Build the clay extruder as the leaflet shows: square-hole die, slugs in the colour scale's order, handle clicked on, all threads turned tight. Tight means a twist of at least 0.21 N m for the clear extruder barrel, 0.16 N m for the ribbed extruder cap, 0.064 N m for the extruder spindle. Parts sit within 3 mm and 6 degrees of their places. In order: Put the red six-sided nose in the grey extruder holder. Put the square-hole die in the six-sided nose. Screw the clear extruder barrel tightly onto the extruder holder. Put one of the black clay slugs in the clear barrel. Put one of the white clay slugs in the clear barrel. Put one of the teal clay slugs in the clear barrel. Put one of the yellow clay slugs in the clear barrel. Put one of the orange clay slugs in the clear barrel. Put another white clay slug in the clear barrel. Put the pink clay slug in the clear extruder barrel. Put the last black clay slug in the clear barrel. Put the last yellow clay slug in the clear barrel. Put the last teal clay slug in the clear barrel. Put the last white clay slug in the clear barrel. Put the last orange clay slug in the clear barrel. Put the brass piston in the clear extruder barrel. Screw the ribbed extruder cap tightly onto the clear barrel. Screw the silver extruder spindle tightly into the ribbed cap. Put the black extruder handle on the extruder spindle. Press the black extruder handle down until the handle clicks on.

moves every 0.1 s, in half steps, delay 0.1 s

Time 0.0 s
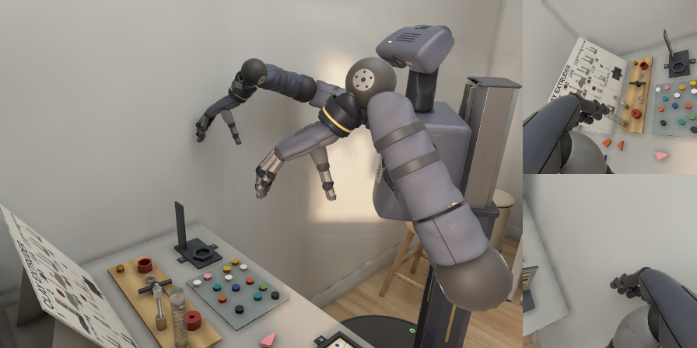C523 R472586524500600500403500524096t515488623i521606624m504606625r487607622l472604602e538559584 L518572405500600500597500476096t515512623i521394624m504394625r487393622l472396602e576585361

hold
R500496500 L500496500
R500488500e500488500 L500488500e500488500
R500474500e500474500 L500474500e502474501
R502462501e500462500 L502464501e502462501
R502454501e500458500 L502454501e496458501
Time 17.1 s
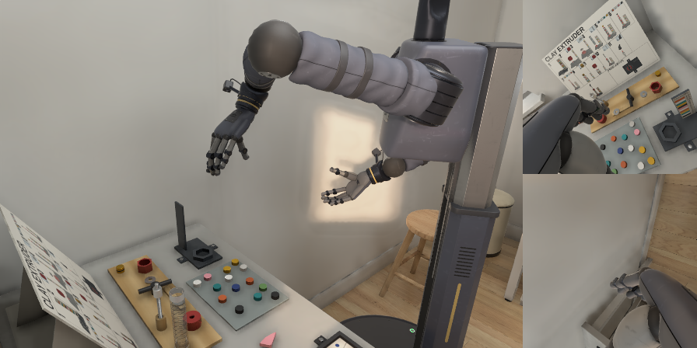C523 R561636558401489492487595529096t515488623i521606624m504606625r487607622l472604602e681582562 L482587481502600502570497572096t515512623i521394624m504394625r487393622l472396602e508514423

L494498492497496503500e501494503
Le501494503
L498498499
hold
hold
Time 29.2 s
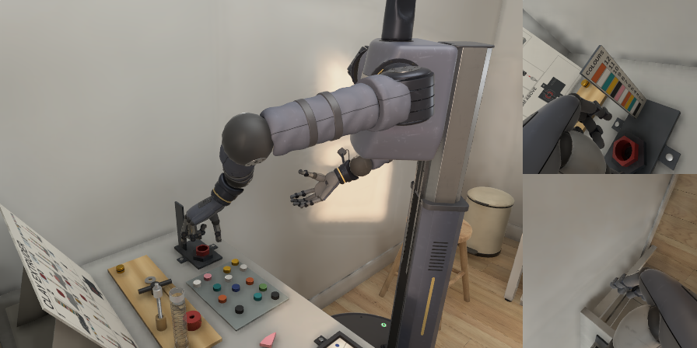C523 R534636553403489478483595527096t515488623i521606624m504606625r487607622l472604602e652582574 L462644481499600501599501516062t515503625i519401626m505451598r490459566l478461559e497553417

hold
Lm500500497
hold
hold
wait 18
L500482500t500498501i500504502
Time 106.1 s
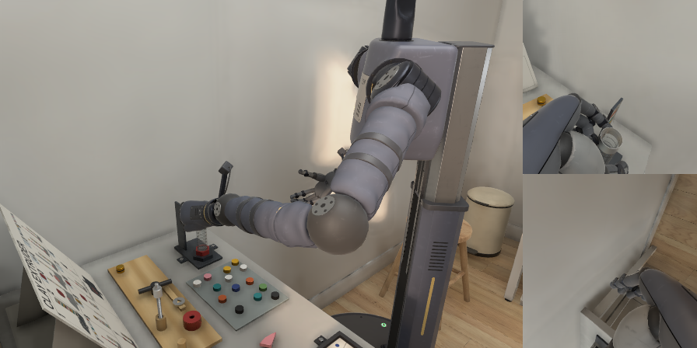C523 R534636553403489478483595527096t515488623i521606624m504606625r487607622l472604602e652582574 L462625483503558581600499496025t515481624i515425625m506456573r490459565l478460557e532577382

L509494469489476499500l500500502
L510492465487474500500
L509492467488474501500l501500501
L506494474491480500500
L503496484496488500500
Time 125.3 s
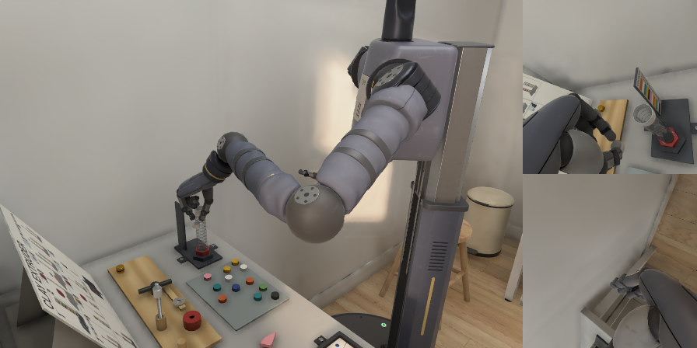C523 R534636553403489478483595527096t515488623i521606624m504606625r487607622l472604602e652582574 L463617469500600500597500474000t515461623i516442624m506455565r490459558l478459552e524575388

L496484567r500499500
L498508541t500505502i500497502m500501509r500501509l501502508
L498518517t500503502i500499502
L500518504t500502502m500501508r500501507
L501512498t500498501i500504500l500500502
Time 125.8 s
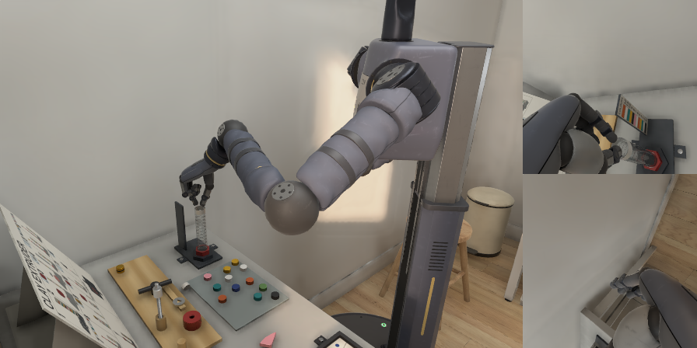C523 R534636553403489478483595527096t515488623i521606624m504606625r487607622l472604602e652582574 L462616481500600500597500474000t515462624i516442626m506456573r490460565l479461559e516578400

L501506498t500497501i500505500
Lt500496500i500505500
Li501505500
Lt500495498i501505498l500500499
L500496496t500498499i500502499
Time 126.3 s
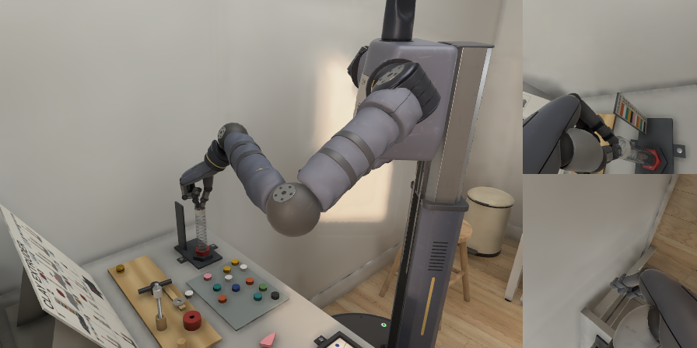C523 R534636553403489478483595527096t515488623i521606624m504606625r487607622l472604602e652582574 L462617481500600500597500474000t515459625i516446626m506457574r490460566l479461560e516579399

L500488487500502500500t500507500i499493500
L497494465500504500500t500515500i499486500l501500500
L496512438500506500500t500517500i499484500l500500501
L494532420500508500500
L493542412500508500500
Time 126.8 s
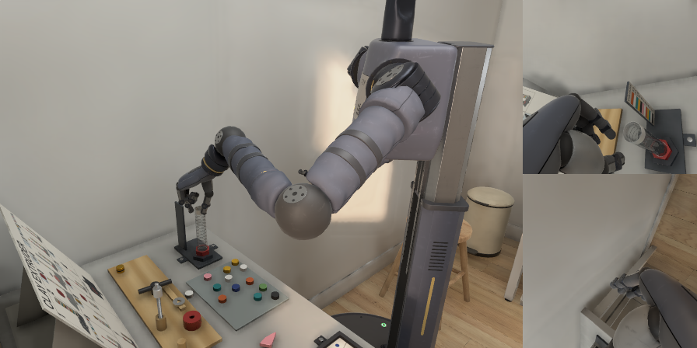C523 R534636554403489478483595527096t515488623i521606624m504606625r487607622l472604602e652582574 L461618471500600500596500471013t515473624i516433626m506457574r490460566l479461559e520577393

L493552414500508500500
L494562420500510500500
L495568427500510500500
L494572430500508500500
L496576440500508500500e521494484
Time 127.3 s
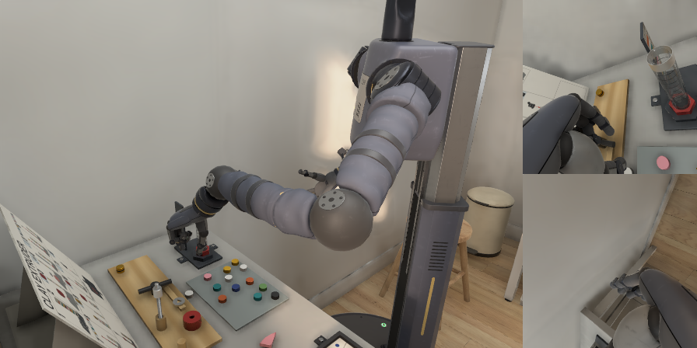C523 R534636553403489478483595527096t515488623i521606624m504606625r487607622l472604602e652582574 L460634449500600500593500463018t515476624i515430626m506457574r490460566l478461560e533573380

L496576454499508502500
L498564472499506502500
L501548489500504500500
L501526498
L500510500
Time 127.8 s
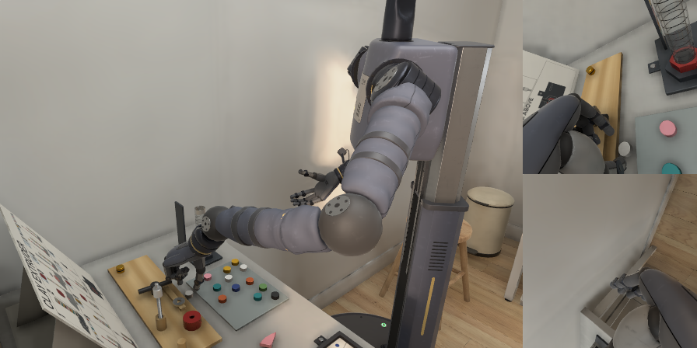C523 R534636553403489478483595527096t515488623i521606624m504606625r487607622l472604602e652582574 L459650441500600500590500457018t515476624i515430626m506457574r490460566l478461560e536574378

hold
hold
hold
L502502501500496500500
L501506503500492500500
L501508503500488500500
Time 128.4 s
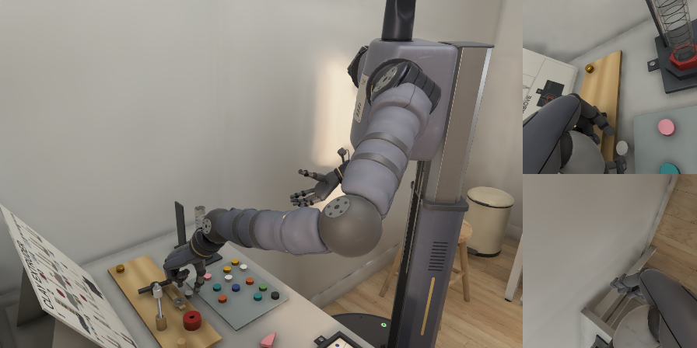C523 R534636553403489478483595527096t515488623i521606624m504606625r487607622l472604602e652582574 L459651441500600500591500459018t515476624i515430626m506457574r490460566l478461560e536575379

L502510501500488500500
L502514501500492500500
L499514502
L500514500
L503516499
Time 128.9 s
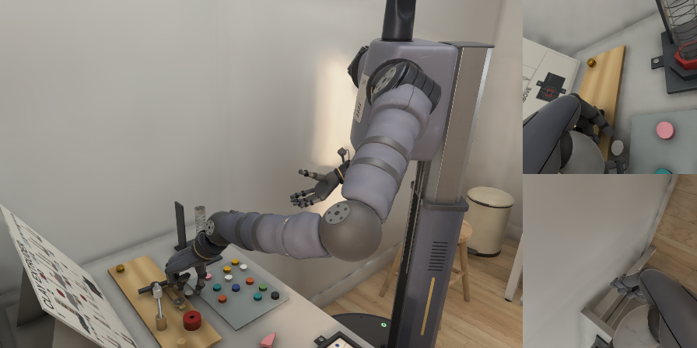C523 R534636553403489478483595527096t515488623i521606624m504606625r487607622l472604602e652582574 L459654441500600500594500466017t515476624i515431625m506457574r490460566l478461560e537578380

hold
hold
hold
L503504499i500497500
L505494498499502497500
L503490499499508497500i499497500
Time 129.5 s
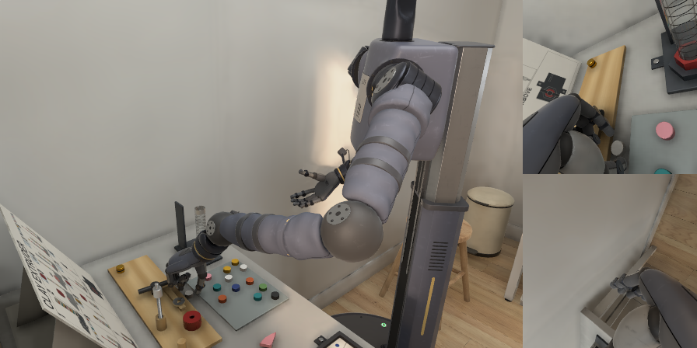C523 R534636553403488478483595527096t515488623i521606624m504606625r487607622l472604602e652582574 L459654441499600500594501466018t515476624i515430625m506457574r490460566l478461560e537579380

L500492500501518498500i500499500
L500496500500526500500i500501500
L500498500500530500500
L500498500500526500500
L498498499500520500500
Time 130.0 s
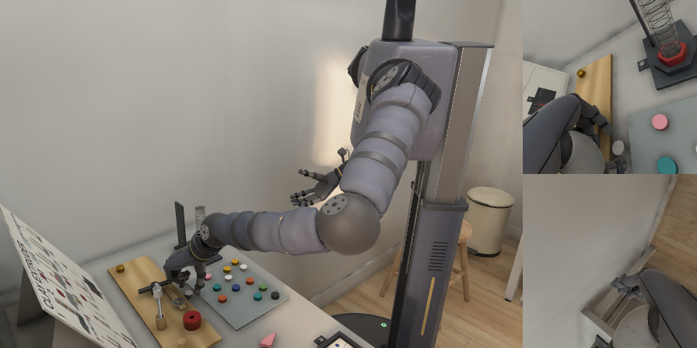C523 R534636553403489478483595527096t515488623i521606624m504606625r487607622l472604602e652582574 L459653441500600500585500448018t515476624i515429625m506457574r490460566l478461560e536575379

L499498502500520500500
L500498500500524500500
L502500501500528500500
L500500500500528500500
L499502502500522500500
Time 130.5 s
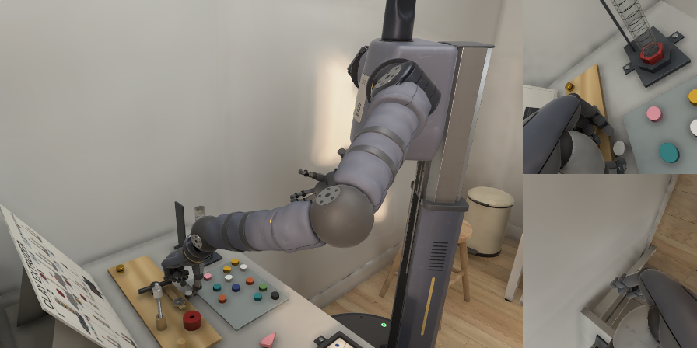C523 R534636553403489478483595527096t515488623i521606624m504606625r487607622l472604602e652582574 L459652441500600500572500430018t515476624i515430625m506457574r490460566l478461560e533571379

L500504500500516500500
L502508501
L500512500
L500516500
L500514500
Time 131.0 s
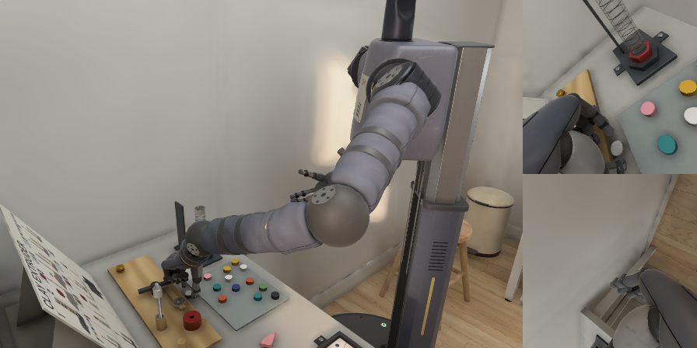C523 R534636553403489478483595527096t515488623i521606624m504606625r487607622l472604602e652582574 L459654441500600500565500424018t515476624i515430625m506457574r490460566l478461560e531571380

L500508500
hold
hold
Lt500496500i500503500
Lt500495500i500504500
hold
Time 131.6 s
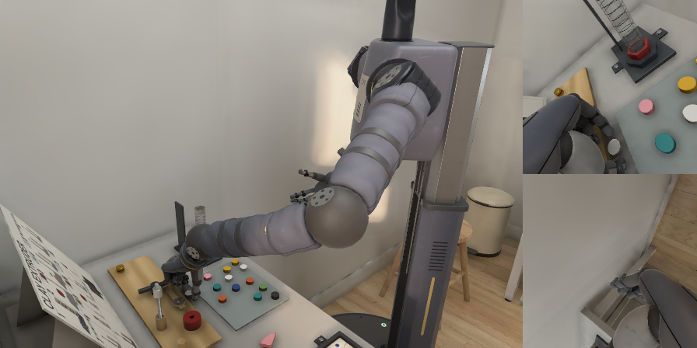C523 R534636553403489478483595527096t515488623i521606624m504606625r487607622l472604602e652582574 L459656441500600500565500424016t515475624i515431625m506457574r490460566l478461560e531572381

Lt500496500i500504500
Lt500496500i500504500
Lt500496500i500504500
Lt500496500i500504500
Lt500496500i500504500
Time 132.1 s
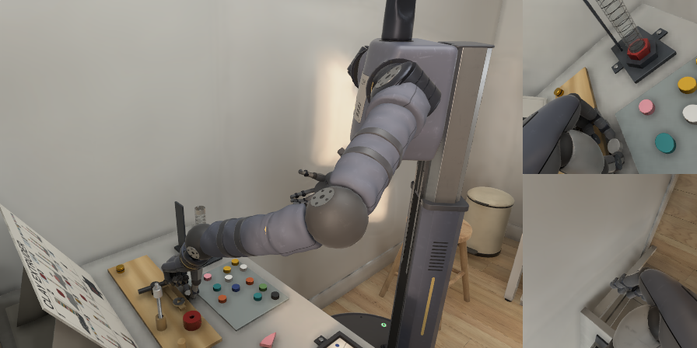C523 R534636553403489478483595527096t515488623i521606624m504606625r487607622l472604602e652582574 L459656441500600500565500424008t515469624i515436625m506457574r490460566l478461560e531572381

Lt500497499i500503499l501500499
Lt500496498i500504498m500500497r500500497l501500497
Lt500494498i501507498
Lt500493499i501506499m500500497r500500497
Lm500500497r500500497l500500498
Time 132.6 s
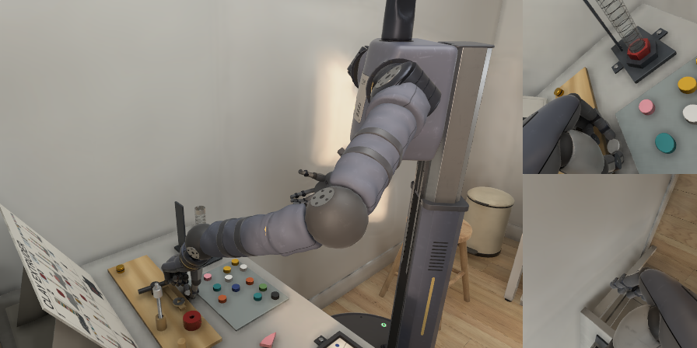C523 R534636553403489478483595527096t515488623i521606624m504606625r487607622l472604602e652582574 L459656441500600500565500424006t515468624i515437625m506457572r490460563l479461557e531572381

Lm500500497l500499498
Li501506498m500500497r500499497
Li501507498m500500497l500499498
Lt501493498r500499498
L500498500m500499498r500499498l500499498
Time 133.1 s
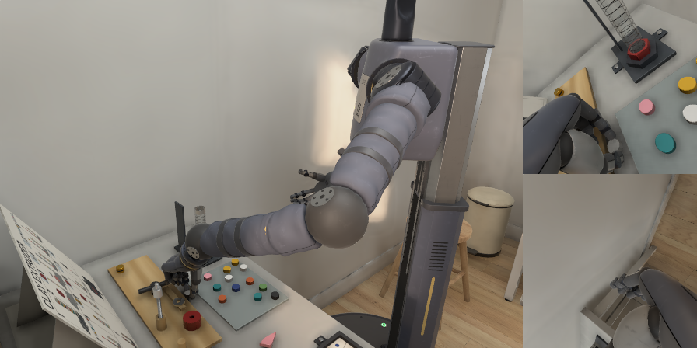C523 R534636553403489478483595527096t515488623i521606624m504606625r487607622l472604602e652582574 L459656441500600500565500424006t515468625i516437625m507456567r490459560l478460554e531572381

L500484500500498500500e498488495
L500466500500494500500e499478488
L500442509500490500500
L503424521501486498500i501507498m500500499
L503424539501480498500t501492498r500499499
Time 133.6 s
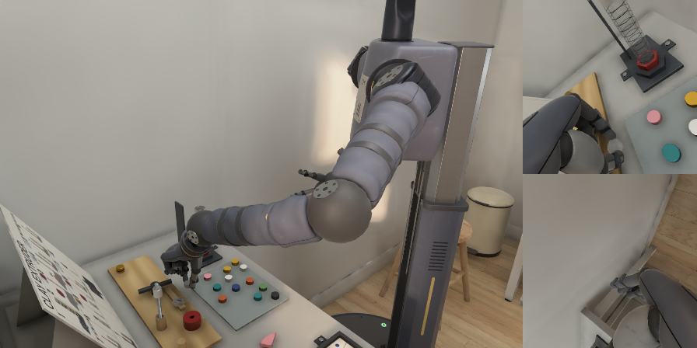C523 R534636553403489478483595527096t515488623i521606624m504606625r487607622l472604602e652582574 L459647443500600500569500427006t515468625i516437625m507455566r490458558l478459553e532568378

L504434555500474500500
L505436569500472500500m500500499l500500499
L503432577500474500500
L505430578500474500500
L506430579500474500500
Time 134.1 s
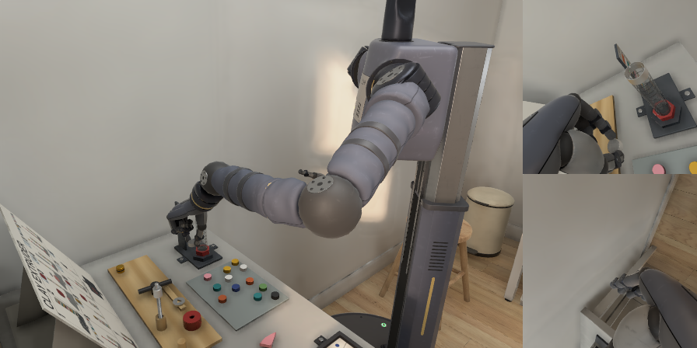C523 R534636553403489478483595527096t515488623i521606624m504606625r487607622l472604602e652582574 L460628459500600500583500445006t515467625i516437625m507455565r490457558l478459552e528568380

L505430578500474500500
L506434576501474498500e446504556
L504454564501474498500
L503480548500476500500
L504508529500482500500
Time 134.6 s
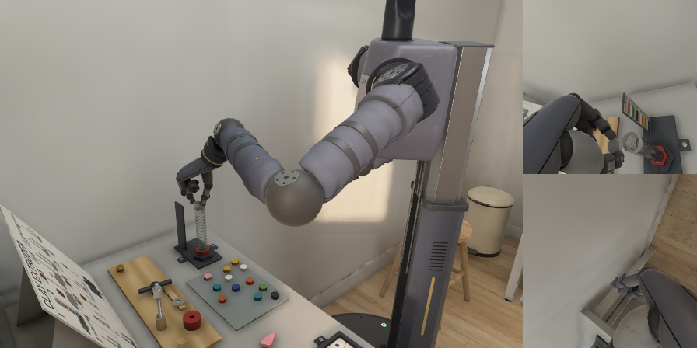C523 R534636554403489478483595527096t515488623i521606624m504606625r487607622l472604602e652582574 L462612478500600501594500467006t515467625i516437625m507455565r490457557l478459552e516570393

L501526512498490499500
L501528503498496499500
L500518500500498500500
L500508500
hold
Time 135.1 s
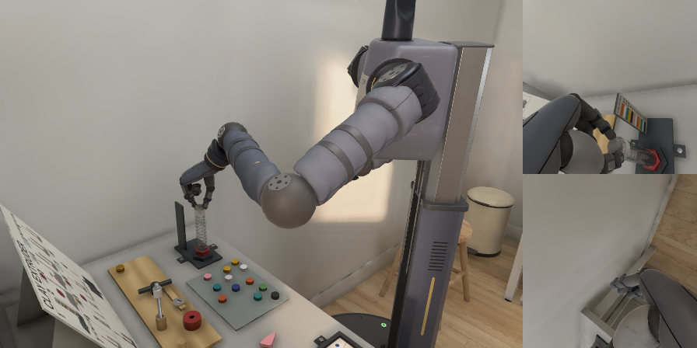C523 R534636553403489478483595527096t515488623i521606624m504606625r487607622l472604602e652582574 L462617481500600500597500474006t515467625i516437625m507455565r490457557l478459552e514574398

hold
Lt501494498i501506499
L500500500500502500500t500498500i500502500
Lt500501500i500499500
L500500500500500500500t500502500i500498500
Lt500503500i500497500
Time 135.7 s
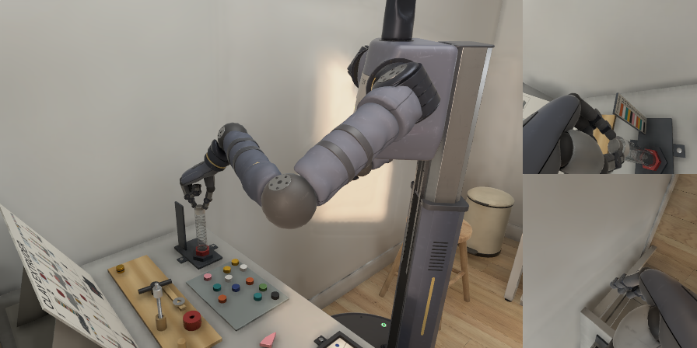C523 R534636553403489478483595527096t515488623i521606624m504606625r487607622l472604602e652582574 L462617481500600500596500473007t515468625i516437626m507455565r490457557l478459552e514574398

Lt500504500i500496500
Lt500507500i500495500m500502503r500502503l500501503
L500500500m500501507r500502504
Li499498500m500501507r500501503
Lm500499506r500500502l501500502
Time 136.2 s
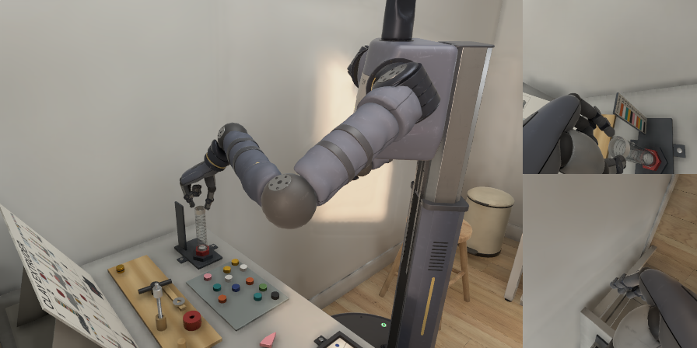C523 R534636553403489478483595527096t515488623i521606624m504606625r487607622l472604602e652582574 L462617481500600500596500473016t515475625i516431626m507457567r490459560l478460554e514574398

L500490500m500500502r500500502
L500474500m499500502l500500502
L505476485r500500502l500500502
L516498459r500500502
L527526435r500500502l500500502
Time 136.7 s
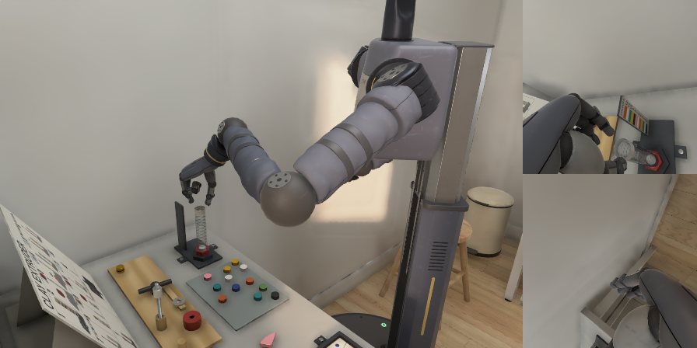C523 R534636554403489478483595527096t515488623i521606624m504606625r487607622l472604602e652582574 L462613480500600500596500473018t515476625i515430626m506457573r490459563l478460557e514573397

L531546422r500500502
L533558418e563488433
L532562420l501501501e564482437
L530564424
L529568425
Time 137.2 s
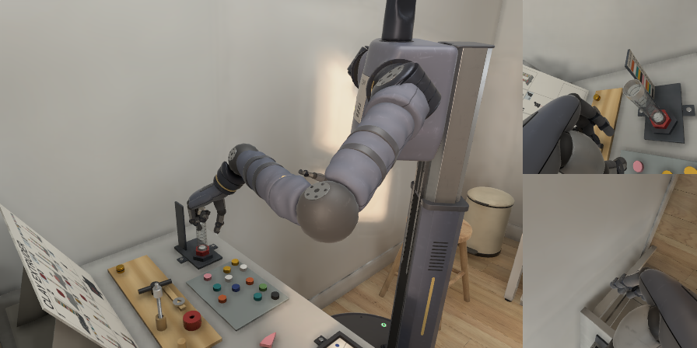C523 R534636553403489478483595527096t515488623i521606624m504606625r487607622l472604602e652582574 L470625460500600500596500473018t515476625i515430626m506457573r490459565l478460559e530570380

L525574434
L518580453
L510572474
L504554491
L500532500
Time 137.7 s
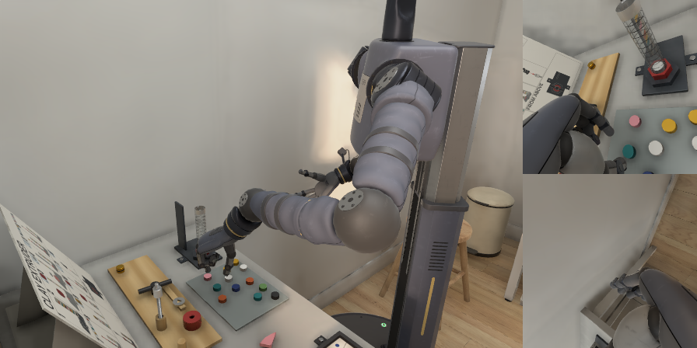C523 R534636553403489478483595527096t515488623i521606624m504606625r487607622l472604602e652582574 L476645445500600500596500473018t515476625i515430626m506457573r490459566l479461560e541570374

L500514500
hold
hold
hold
L497508501
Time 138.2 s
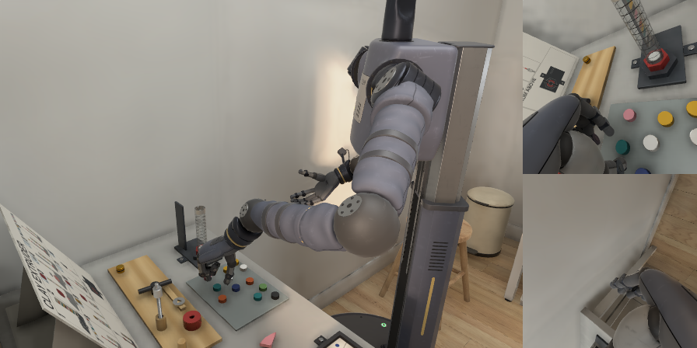C523 R534636553403489478483595527096t515488623i521606624m504606625r487607622l472604602e652582574 L476649445500600500596500473018t515476625i515430626m506457573r490459566l479461560e541572375

L497516501
L499518502
L499516502
L500514500
L500510500
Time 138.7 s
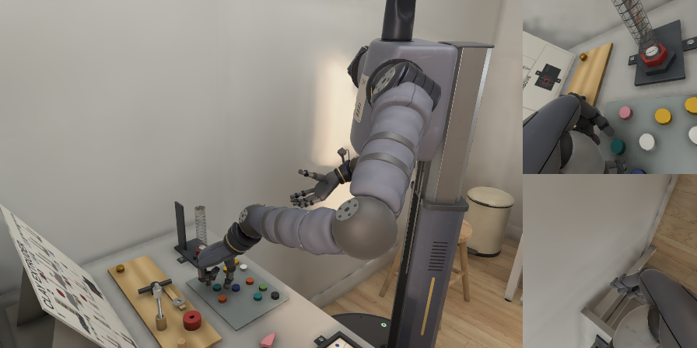C523 R534636553403489478483595527096t515488623i521606624m504606625r487607622l472604602e652582574 L476653445500600500596500473018t515476625i515430626m506457573r490459566l479461560e541574376

L500506500
hold
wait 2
Lt500494500i500506500
hold
Lt500494500i500507500
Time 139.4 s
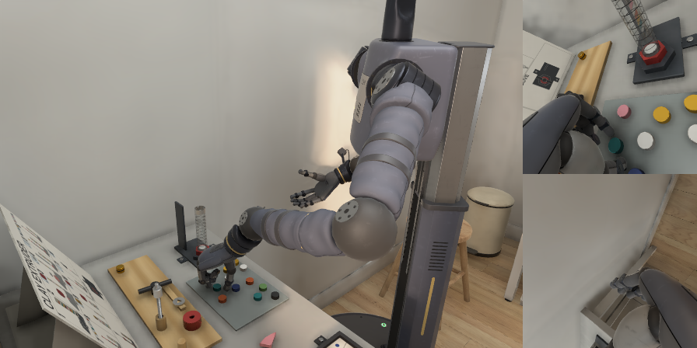C523 R534636553403489478483595527096t515488623i521606624m504606625r487607622l472604602e652582574 L476654445500600500596500473017t515476625i515431626m506457573r490459566l479461560e541575376

Lt500495500i501507500
Lt500495500i501507500
Lt500497500
Lt500495498i500506498
Lt501492497i501508497m500500497r500500497l500500497
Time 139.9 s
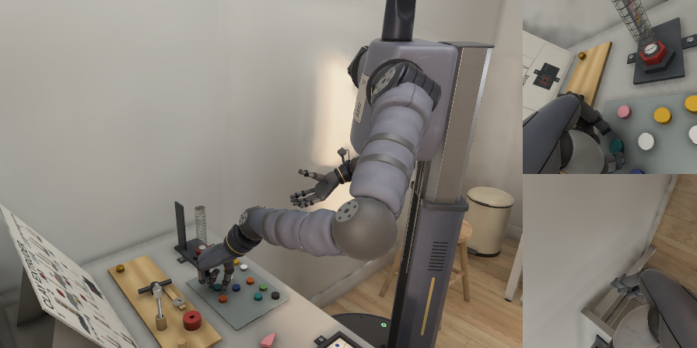C523 R534636553403489478483595527096t515488623i521606624m504606625r487607622l472604602e652582574 L476654445500600500596500473007t515470625i516438627m506457574r490459566l479461560e541575376

L500490500l501500497
L500472500t501489497i502509497
L499448502t501490498m500500497r500500497l501499497e494472488
L497424505m500500497e492462485
L493410519
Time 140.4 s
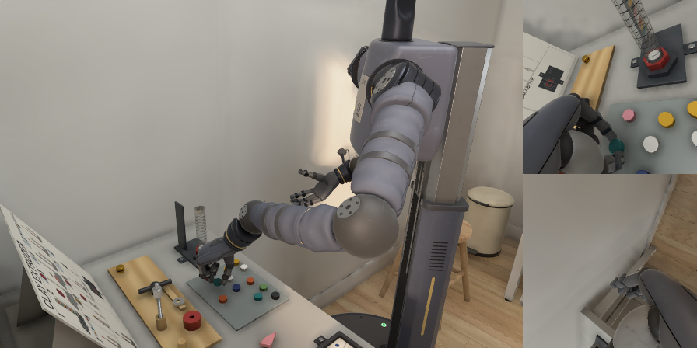C523 R534636553403489478483595527096t515488623i521606624m504606625r487607622l472604602e652582574 L476649445500600500596500473006t515469624i516439626m506457571r490459562l479461556e541572375

L485408540m501500497r500500497l500500498
L478412558
L473418569
L471428575m500499498r499499499l500499499
L467438582
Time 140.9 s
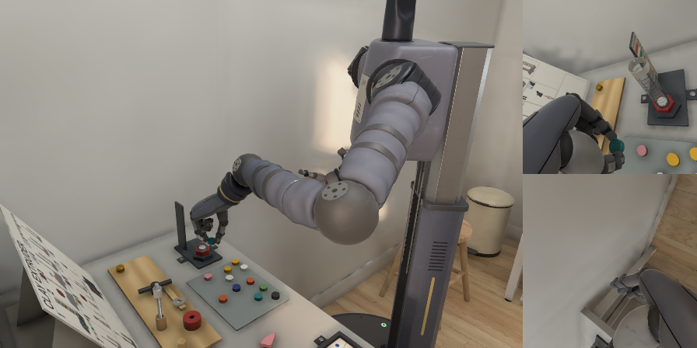C523 R534636553403489478483595527096t515488623i521606624m504606625r487607622l472604602e652582574 L471625457500600500596500473006t515469625i516439626m507456566r491460559l479460553e532569378

L465450585500498500500e427510569
L466464588
L472484571
L484508543
L493520519
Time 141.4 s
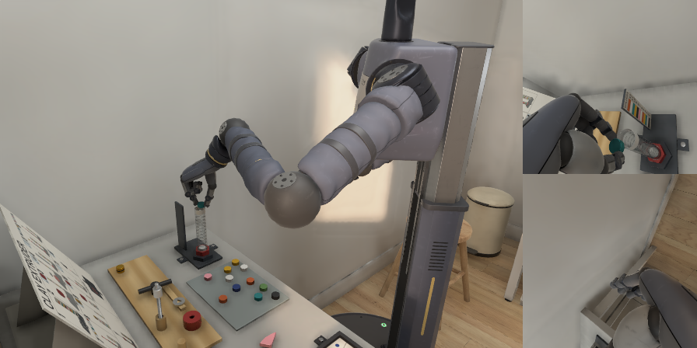C523 R534636554403489478483595527096t515488623i521606624m504606625r487607622l472604602e652582574 L463613479501600500597499474007t515469625i516439626m507455565r490459558l478459552e515572396

L499518506
L500512500
hold
hold
hold
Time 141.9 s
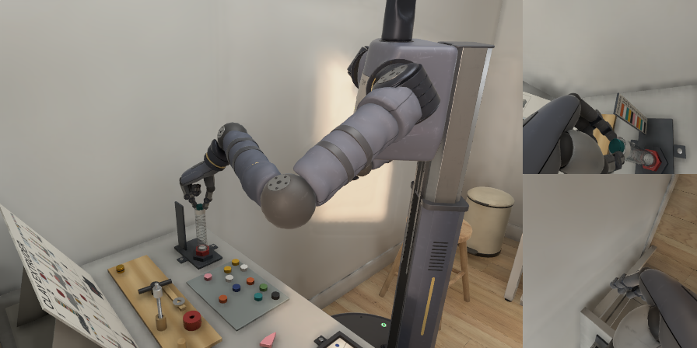C523 R534636553403489478483595527096t515488623i521606624m504606625r487607622l472604602e652582574 L462617481500600500597500474007t515469625i516439626m507455565r490459558l478459552e514574398

Lt501493498i500507498r500499499
L501500498500502500500t501497500i500502500r500499500
Lt500501500i500499500r500501500
L500500500500500500500t500502500i501498500r500501500
Lt500504500i500497500
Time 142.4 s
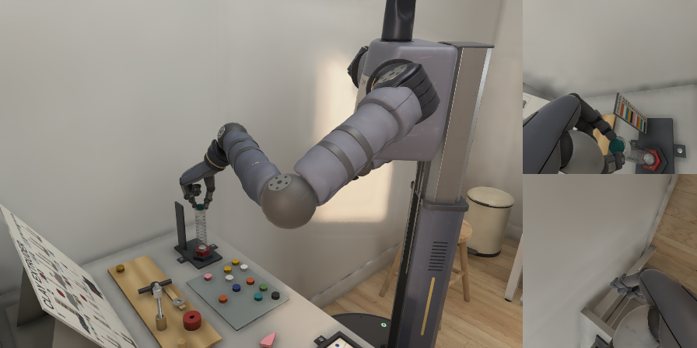C523 R534636553403489478483595527096t515488623i521606624m504606625r487607622l472604602e652582574 L462617481500600500596500473008t515470625i516438626m507455565r490458558l479459552e514574398

Lt500504500i500496500
Lt500506500i499493500m500501503r500500502l500501502
L500500500m500501505r500501506l501502503
Lt500502499m500500506l500501505
Lm499500506
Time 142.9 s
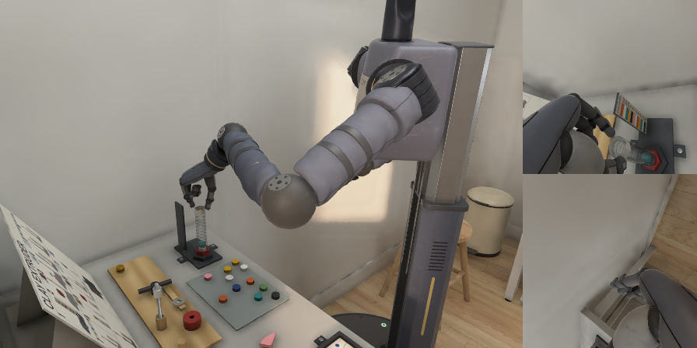C523 R534636553403489478483595527096t515488623i521606624m504606625r487607622l472604602e652582574 L462617481500600500596500474018t515476625i516431626m507456567r490460560l478460554e514574398

L503492499500498500500r500500502l500500503
L508478497500496500500r500500502
L525472490500494500500m500500502l500500502
L560480478500492500500
L577510470500488500500
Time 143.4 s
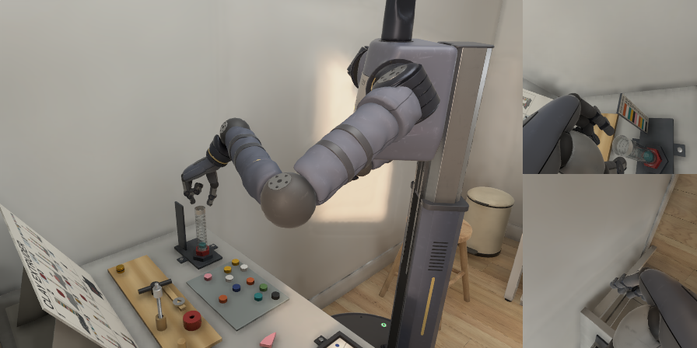C523 R534636553403489478483595527096t515488623i521606624m504606625r487607622l472604602e652582574 L464613480500600500597500476018t515476624i515429626m506457573r490460565l478461559e514573397

L568556473500484500500r500500501l501500500e536522475
L552590479500482500500
L543604485500484500500
L537604487498484499500
L532600489498484499500
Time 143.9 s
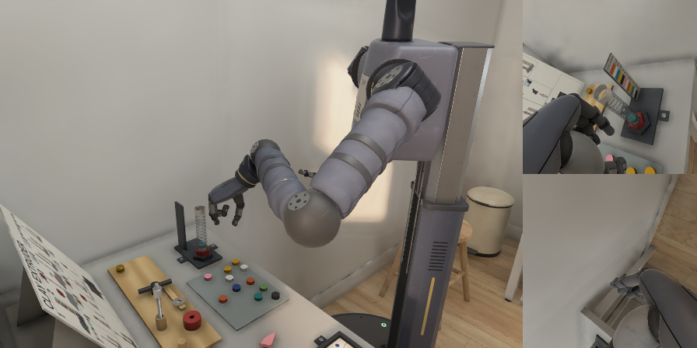C523 R534636553403489478483595527096t515488623i521606624m504606625r487607622l472604602e652582574 L481629474500600500599500490018t515476624i515429626m506457574r490460566l479461559e525581391

L521586493500488500500e525532508
L511564496500492500500e514520507
L503538499e506510505
L500516500
hold
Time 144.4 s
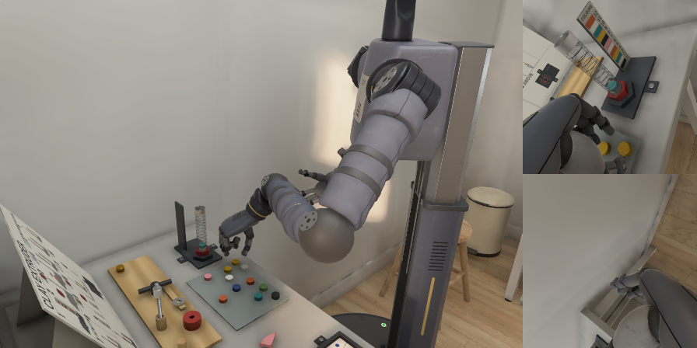C523 R534636553403489478483595527096t515488623i521606624m504606625r487607622l472604602e652582574 L486649472500600500600500500018t515476624i515429626m506457574r490460566l479461559e530588394

hold
L500508500
L499518502
L499520502
L500514500
